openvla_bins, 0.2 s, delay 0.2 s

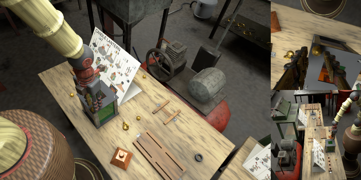R -188 64 746, -5 61 79, -86 -44 28, 35. Camera 863, 6 -61 -79

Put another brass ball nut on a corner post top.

150 126 135 131 89 78 77
